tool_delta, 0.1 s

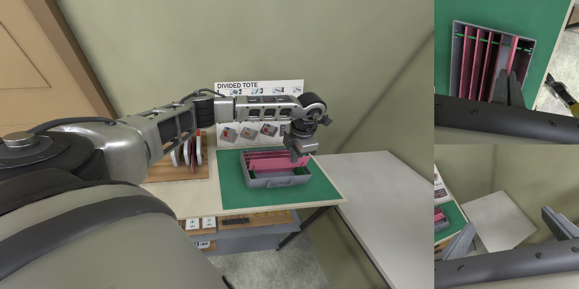R 470 -58 -52, 54 50 68, 84 -39 -38, 110. L 276 392 348, 17 99 2, 9 0 -100, 2. Base. Head 42 43. Camera 501, 0 68 73, 100 0 0

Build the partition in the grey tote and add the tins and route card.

R500500500 L497500515500500500498 B500500500 E499500
